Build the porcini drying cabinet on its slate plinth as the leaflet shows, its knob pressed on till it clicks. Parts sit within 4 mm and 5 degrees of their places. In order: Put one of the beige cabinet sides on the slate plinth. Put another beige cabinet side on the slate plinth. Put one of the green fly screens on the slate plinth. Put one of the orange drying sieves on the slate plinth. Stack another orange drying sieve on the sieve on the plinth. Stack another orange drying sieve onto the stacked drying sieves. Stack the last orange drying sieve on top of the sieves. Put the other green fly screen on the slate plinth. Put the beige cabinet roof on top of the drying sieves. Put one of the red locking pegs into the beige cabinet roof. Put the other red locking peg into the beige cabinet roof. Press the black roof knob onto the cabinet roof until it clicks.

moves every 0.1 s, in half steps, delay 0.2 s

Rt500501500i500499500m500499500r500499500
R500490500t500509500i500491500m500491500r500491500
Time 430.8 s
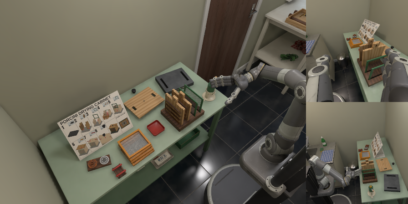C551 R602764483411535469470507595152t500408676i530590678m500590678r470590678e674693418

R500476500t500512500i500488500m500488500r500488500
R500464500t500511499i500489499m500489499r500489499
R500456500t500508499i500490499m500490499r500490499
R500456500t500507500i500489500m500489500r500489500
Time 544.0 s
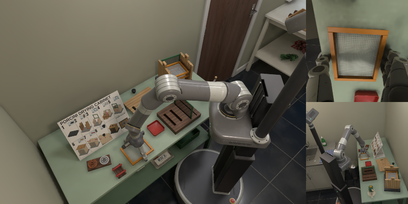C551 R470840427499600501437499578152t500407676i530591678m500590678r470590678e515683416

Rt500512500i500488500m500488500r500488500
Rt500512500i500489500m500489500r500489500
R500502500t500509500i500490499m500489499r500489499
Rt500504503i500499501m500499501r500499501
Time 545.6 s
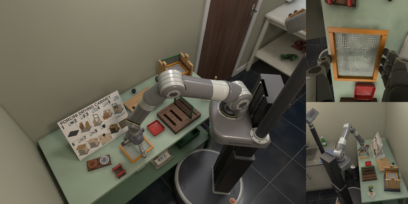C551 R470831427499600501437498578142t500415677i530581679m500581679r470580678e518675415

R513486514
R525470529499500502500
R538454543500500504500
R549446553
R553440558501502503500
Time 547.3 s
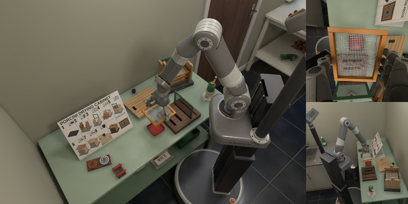C551 R510789472491599504440491579142t500415677i530581679m500581679r470580678e558633445

R564490575502506496500
R566496576502508496500
R563498577502508496500
R565500578500508496500
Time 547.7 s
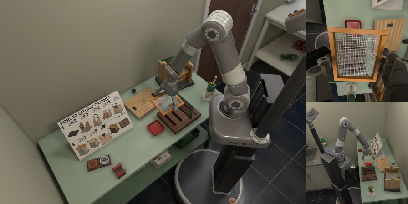C551 R523785487492600504443492581142t500415677i530581679m500581679r470580678e564630450

R564500580499508497500
R562500579499508497500
R562500579497508496500
R561500581497508496500
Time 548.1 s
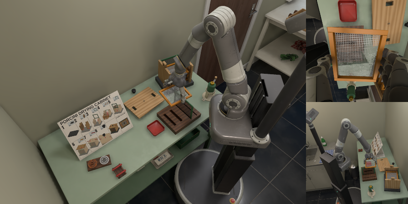C551 R539785507494600504448493585142t500415677i530581679m500581679r470580678e568631462

R560500582497508496500
R558504581497508496500
R554512581496506498500
R545528577496504498500
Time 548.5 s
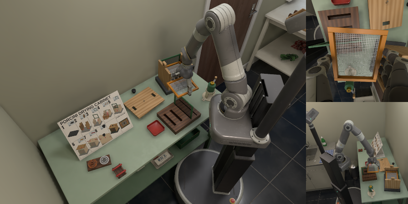C551 R551785522496600502453496588142t500415677i530581679m500581679r470580678e570633470

R532542572
R511536556
R495522538
R492510519
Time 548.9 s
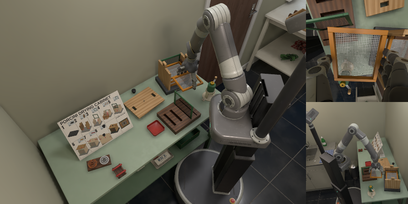C551 R561793541498600499456500590142t500415677i530581679m500581679r470580678e569643487

R497502505
Rt500526504i500486502r500484503
hold
hold
